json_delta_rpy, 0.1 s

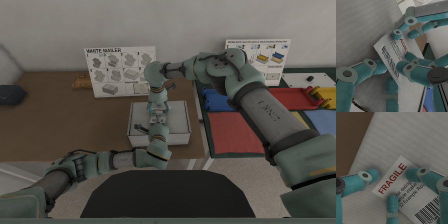R 578 46 135, 7 0 -100, -100 -5 -7, 42, tips 0 -29 146, 25 15 147, -25 15 146. L 484 42 143, 87 3 -50, 50 2 87, 16, tips 0 16 146, 14 -8 146, -13 -8 146. Base. Head 0 52. Camera 101 1 721, 61 0 -79, 0 -100 0

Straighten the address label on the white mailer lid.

{"left": {"position": {"x": 0.5, "y": 1.3, "z": -0.2}, "rotation": {"roll": 0.1, "pitch": 0.0, "yaw": -1.0}}}
